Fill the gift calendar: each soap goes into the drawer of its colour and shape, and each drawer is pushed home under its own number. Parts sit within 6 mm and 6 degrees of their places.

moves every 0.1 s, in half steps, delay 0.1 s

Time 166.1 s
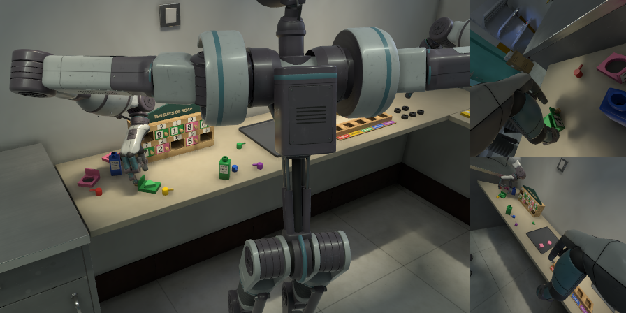C529 R652641632499600500414499551045t521513653i521602655m509554593e710575516 L421708589522597495522500598044t522486653i521398655m509445593e371599535

R498500500
hold
R500500500500502500500 L500502500
L500512502
L500526502
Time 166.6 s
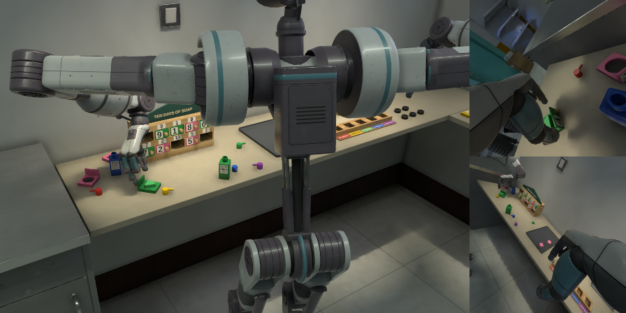C529 R652641632500600500415500552045t521513653i521602655m509554593e710575516 L421708589522597495522500598044t522486653i521398655m509445593e371599535

L500538502
L500542500t500498500i500501500
L500534500t500494500i500505500
L500522498t500491500i500508500
L500510500t500489500i501510500
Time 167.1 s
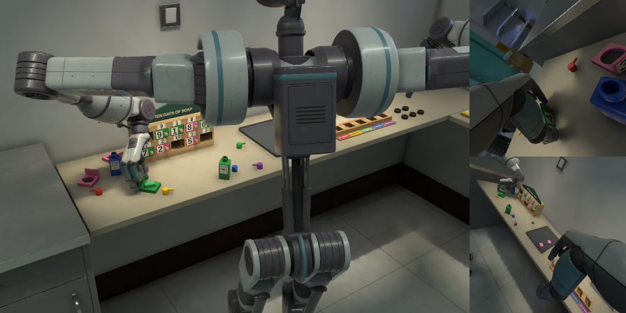C529 R652641633500600500415500552045t521513653i521602655m509554593e710575516 L421717589522597495522500598037t522482653i521403655m509445593e372603539

Lt499500500i500501500
Lt500493499i501509499m500500498
Lt501482497i502519496m500501496
Lt503472494i504528493
Lm500500496
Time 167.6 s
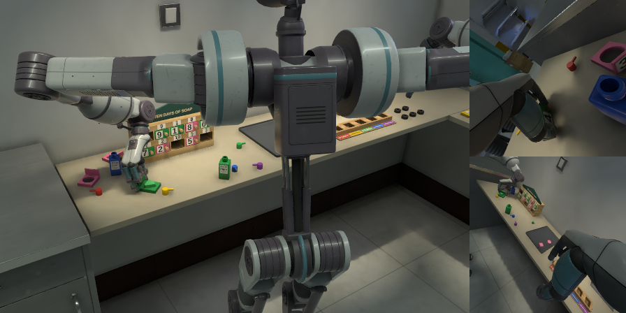C529 R652641632500600500415500552045t521513653i521602655m509554593e710575516 L421718589522597495522500598031t521478653i522407655m509446590e372603539

Lt503470493i504528493m500500496
Lm500500496
Lm500500496
Lm500500496
L500496500
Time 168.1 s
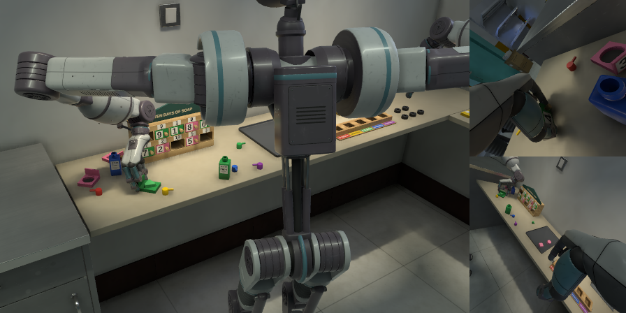C529 R652641632500600500415500552045t521513653i521602655m509554593e710575516 L421718589522597495522500598030t522477653i522408654m509446584e372603539

L502482500m500500496
L502468502500496500500
L505456507500478500500
L508452510500456500500m500499498
L508460512500440498500
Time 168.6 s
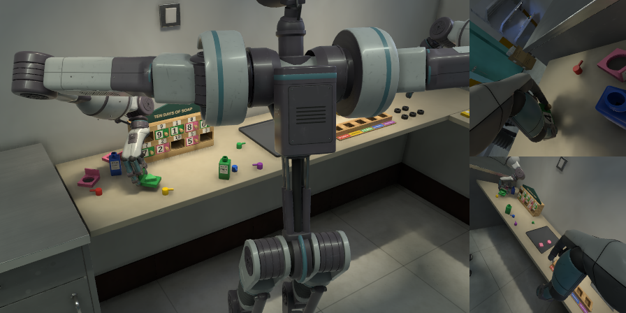C529 R652641632500600500415500552045t521513653i521602655m509554593e710575516 L422711590522598498511500599030t522477653i522408654m509446580e371601536

L508470512500434498500
L510474512498432498500e494490452
L512474513498430498500e496490452
L512476513500430500500e496492442
L511478515500432500500e498496442
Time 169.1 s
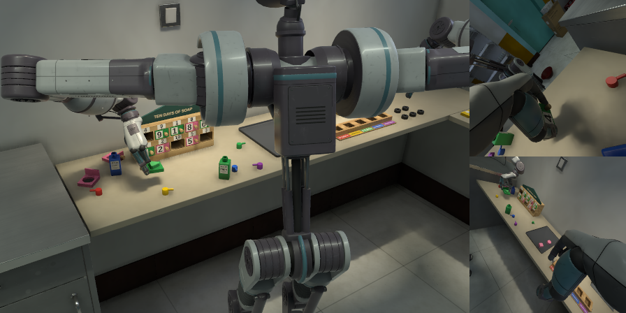C529 R652641632500600500415500552045t521513653i521602655m509554593e710575516 L424703594519598510453500588031t522477653i522408654m509445578e369599525

L513478517500432498500e498496438
L515480517502430498500e501496437
L515480517502430498500
L516480520502430498500
L516482520500430498500
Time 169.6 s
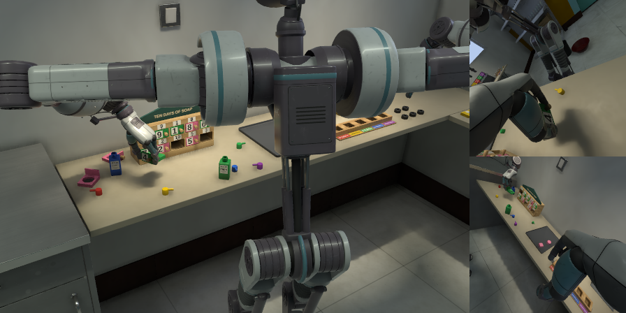C529 R652641632500600500415500552045t521513653i521602655m509554593e710575516 L428697599508598520408499539031t522477653i522408654m509445578e370598506

L516482520500430498500
L516482520502432498500
L516484522502432500500
L516484524502432500500
L515486526502434498500
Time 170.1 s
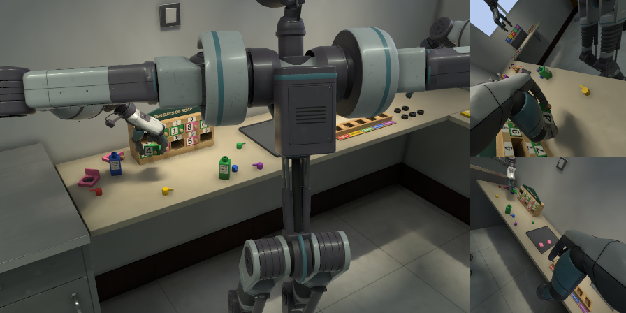C529 R652641632500600500415500552045t521513653i521602655m509554593e710575516 L431693604496598521401499484031t522477653i522408654m509445578e371597496

L512490531504442499500
L509494537502454500500
L501502537502472500500
L492510531
L492510517
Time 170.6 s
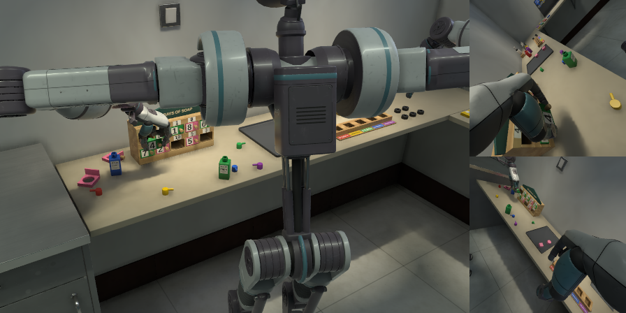C529 R652641632500600500415500552045t521513653i521602655m509554593e710575516 L432691613488598518416499446031t522477653i522408654m509445578e371597496

hold
hold
hold
hold
hold
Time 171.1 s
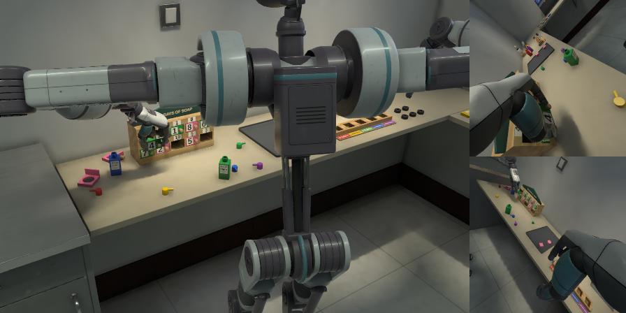C529 R652641632500600500415500552045t521513653i521602655m509554593e710575516 L432692614488597519416500446031t522477653i522408654m509445578e371597497

L495500505505500503500
L491500513509500504500
L488500520507500504500
L484502527504500501500
L478504536
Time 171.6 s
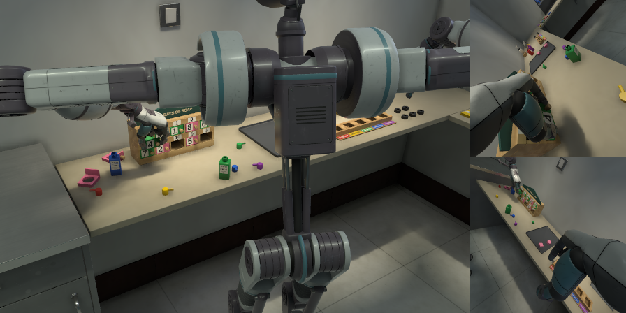C529 R652641632500600500415500552045t521513653i521602655m509554593e710575516 L430692617486596523416500446031t522477653i522408654m509445578e371597498

L473506541
L476506538
L482504529
L491502516
hold
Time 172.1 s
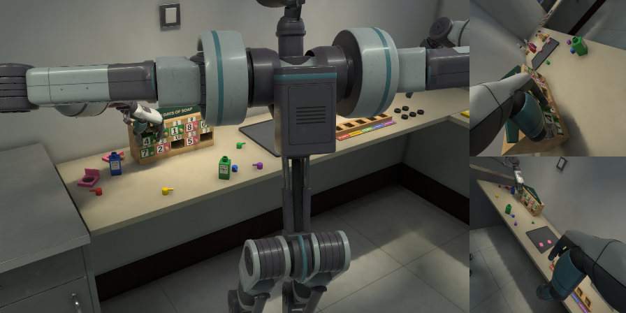C529 R652641632500600500415500552045t521513653i521602655m509554593e710575516 L425693625486596524416501446031t523477653i522408654m509445578e370598504

L498500502
hold
hold
L498502502t500478496i503521496
L497502504t500493499i501507499
Lt500501500i500499500
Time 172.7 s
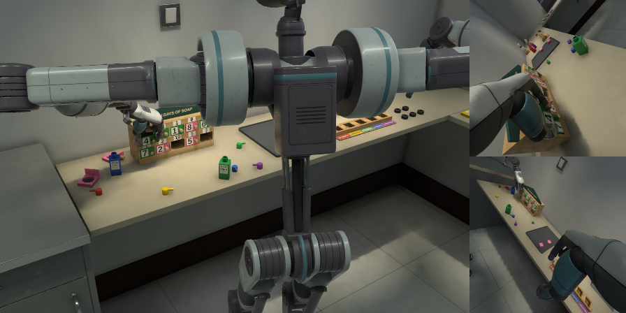C529 R652641632500600500415500552045t521513653i521602655m509554593e710575516 L424694626486596524416501446031t523478653i522408654m509445578e370598505

L500502502
L502502500
L505502497t499500500i500499500
L509502486504502503500t500502500i500497500
L513502476509506506500t500505500i500494500m500501504
L519502475513506509500t500505500m500502508
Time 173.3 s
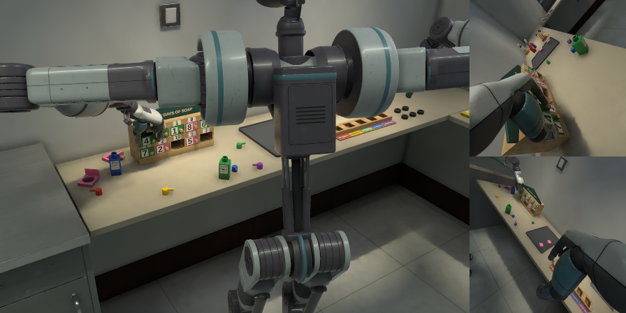C529 R652641633500600500415500552045t521513653i521602655m509554593e710575516 L425694625485596525415501447035t523481653i522405654m509445578e370598504

L525500487513506507500t499497500i500502500m499501514
L529500500511506506500t499494500i500505500
L529502510511508506500
L522504515511508506500t499495500i500505500m500499502
L509502516511506506500t500496500i500504500
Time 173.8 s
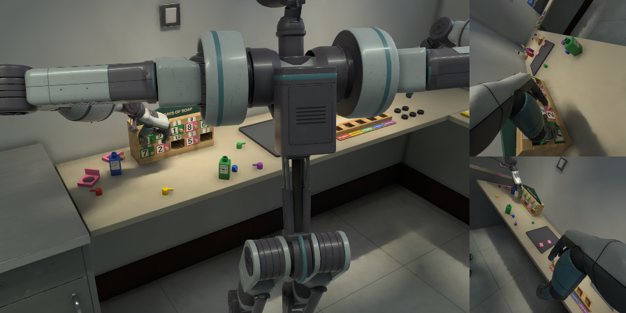C529 R652641632500600500415500552045t521513653i521602655m509554593e710575516 L431694623481591536412500452033t522479653i522405654m508446593e370598502

L496500520507504506500t500496500i500504500
L488500520t501494499i501506499m500500499
L481500523t499485497i502515497m500500496
L481500521t499477495i503523495
L486500518t496504500i499496501m500500501
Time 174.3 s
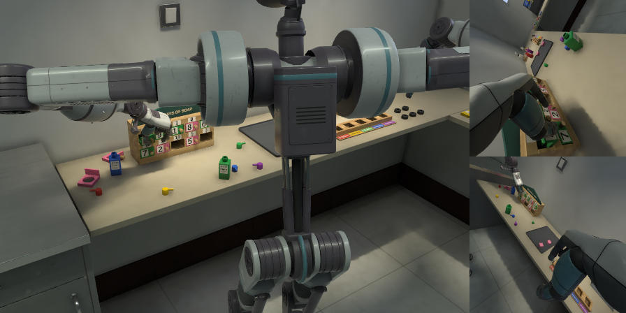C529 R652641632500600500415500552045t521513653i521602655m509554593e710575516 L430694628479589541411500454021t525471653i523414653m508446592e370599505

L491498514t494511502
L496498511t493515502
Lt493512501
hold
hold
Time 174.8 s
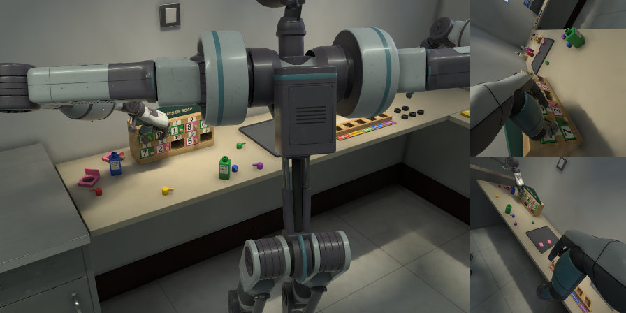C529 R652641632500600500415500552045t521513653i521602655m509554593e710575516 L428694630479589541411500455026t523475653i522410654m508446592e370599506

Lt495504500
L500498500t496502500
L506494491t496501500
L514490480t497500500
L527484479t500497500
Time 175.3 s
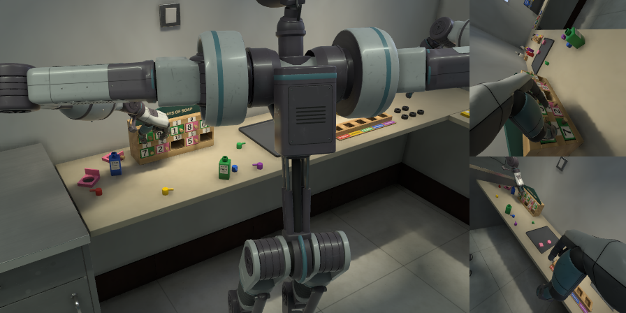C529 R652641632500600500415500552045t521513653i521602655m509554593e710575516 L429694629479589541411500455031t519479653i522410654m508446592e370599506

L540480486t503496500
L558482504498502498500t503496500
L579490522496502497500t503497500
L599496537495504497500
L610498543491506496500
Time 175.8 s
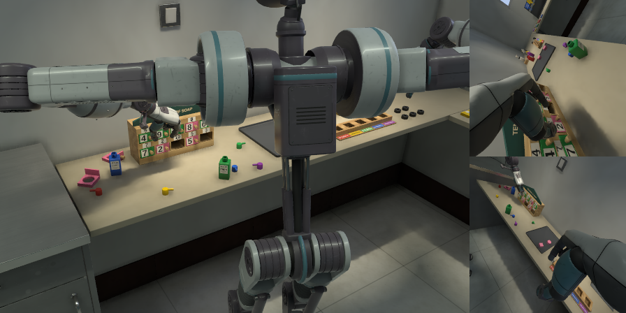C529 R652641632500600500415500552045t521513653i521602655m509554593e710575516 L441690628480589540411500455027t520475653i522410654m508446592e369599510

L616498544489508496500e510518631
L617498544489508496500e517516636
L617498544489508496500e525516636
L617500544489508494500e534520632
L617498544489508494500e541516629
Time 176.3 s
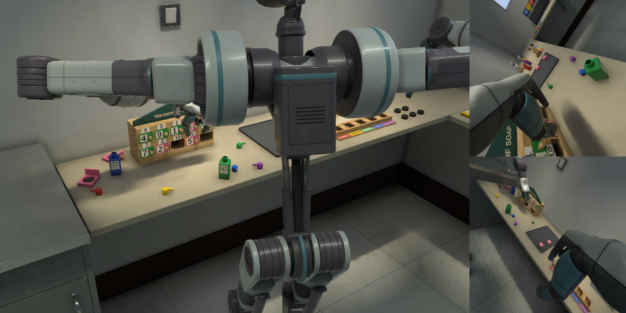C529 R652641632500600500415500552045t521513653i521602655m509554593e710575516 L471690640485593532408499461026t521474653i522410654m508446592e373604543

L616500544489508494500e550516627
L617498544489508496500e556516624
L617498544489508496500e565514620
L618500543489508496500e572512615
L616500544491506496500e578510610
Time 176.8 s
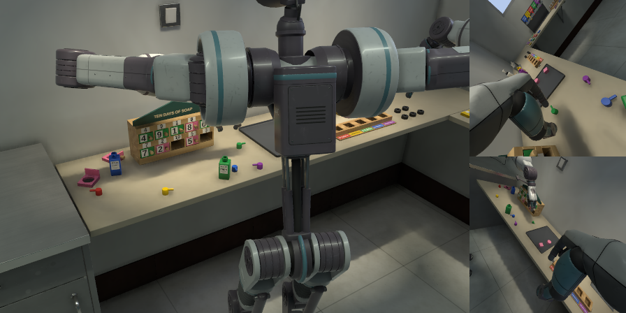C529 R652641632500600500415500552045t521513653i521602655m509554593e710575516 L502690651492597523405499468026t521474653i522410654m508446592e387609577

L616500544491506496500e583510605
L616500544489508496500e588510598
L617500544489508496500e594510591
L617506544489508496500e599514584
L616516544489508496500e601520576
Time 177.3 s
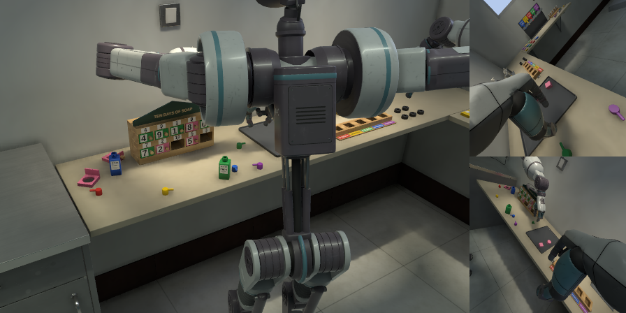C529 R652641632500600500415500552045t521513653i521602655m509554593e710575516 L533690662496599513403499474026t521474653i522410654m508446592e409611605

L614522544491508496500e605526566
L610534541491508496500e606536559
L606544540491506496500e608542549
L599554537493504496500e605546538
L589552535e594542527
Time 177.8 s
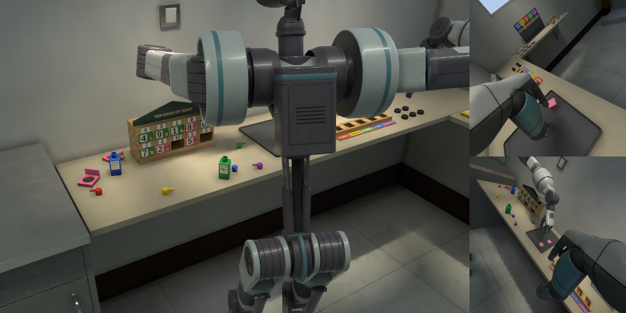C529 R652641632500600500415500552045t521513653i521602655m509554593e710575516 L563697673499600502402499481026t521474653i522410654m508446592e438619622

L565542523500502500500
L538530514
L514512509
hold
hold
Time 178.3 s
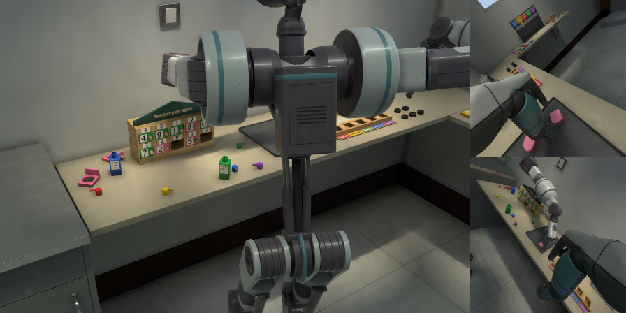C529 R652641633500600500415500552045t521513653i521602655m509554593e710575516 L578706679499600499402499483026t521474653i522410654m508446592e455626627

L500500500
hold
hold
L504520493
L507538487500502500500t500498500i500501500
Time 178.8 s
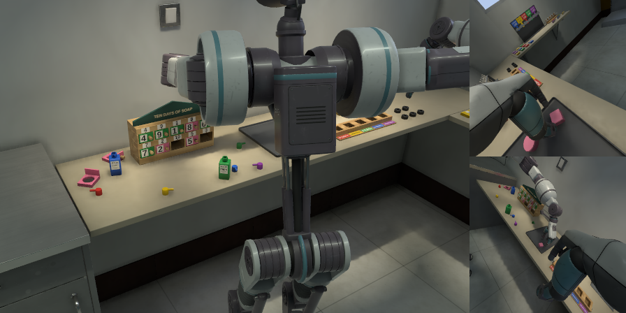C529 R652641632500600500415500552045t521513653i521602655m509554593e710575516 L578706679500600500402500483026t521474653i522410654m508446592e455626627

L506546489t500495500i500504500
L502536498t500491500i501508500e507516497
L500524500t500490500i501510501
Lt500497499i500502499
Lt501492498i501507498m500500498
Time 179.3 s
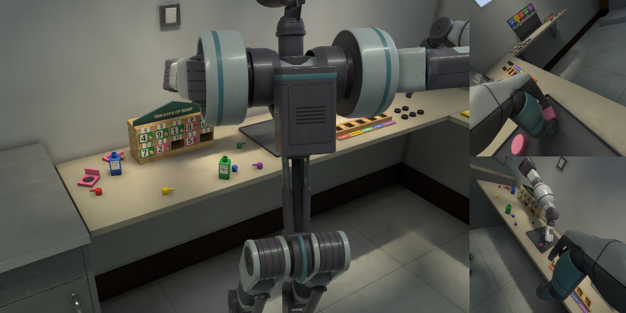C529 R652641632500600500415500552045t521513653i521602655m509554593e710575516 L579716677500600500401500483016t521467654i523416655m508446592e457631626

Lt501486496i502513496m500500496
Lt501483496i502516496
Lm500500496
Lt502484496m500500496
Li502516496m500500496
